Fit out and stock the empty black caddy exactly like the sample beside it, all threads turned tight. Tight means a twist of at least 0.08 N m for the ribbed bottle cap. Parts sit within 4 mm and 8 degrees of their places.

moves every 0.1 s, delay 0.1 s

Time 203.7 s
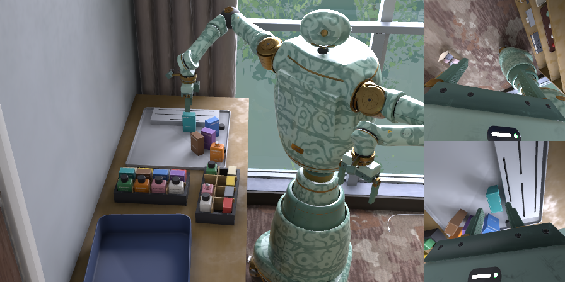C534 R473806758500600500513500599047e517725809 L609783591499600500436499577110e681722588

R500510500501501500500
R499520501501502499500
R499523501
R500520500
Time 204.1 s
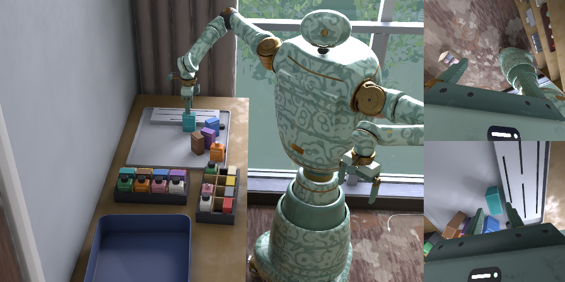C534 R473810758501600501514499599047e515726808 L609783591499600500436499577110e681722588

R501511500
hold
R500500500
R500500500500500500480
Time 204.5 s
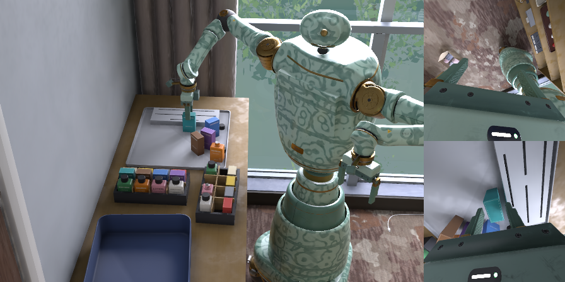C534 R473816758501600501515499599047e513727807 L609783591499600500436499577110e681722588

hold
hold
hold
hold
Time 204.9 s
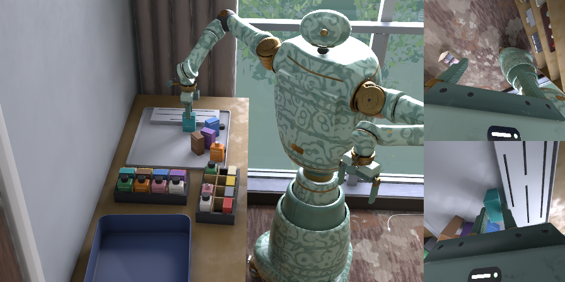C534 R473816758501600501515499599030e513727806 L609783591499600500436499577110e681722588

hold
R500498500
R500488500e506502504
R500475500e510498506
R501461500e513492508
R502451498500500500500e512491506
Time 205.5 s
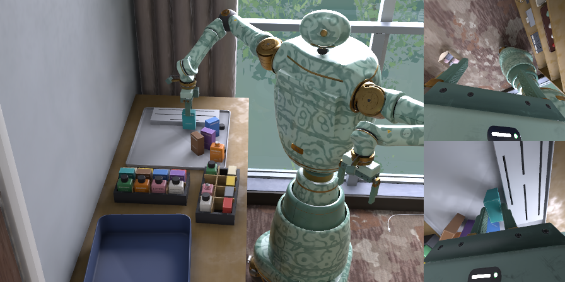C534 R473810758501600501515499599030e516727808 L609783591499600500436499577110e681722588

R505454488
R510463477500499500500
R513479467500493500500
R515492461500487499500
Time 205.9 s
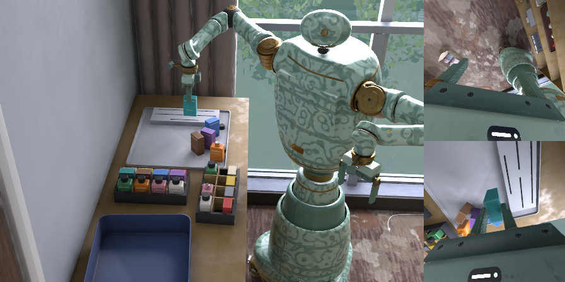C534 R475791753500600501514499599030e518724809 L609783591499600500436499577110e681722588

R514498463500483499500
R512499468500481500500
R512499470500481500500
R512499471500481500500
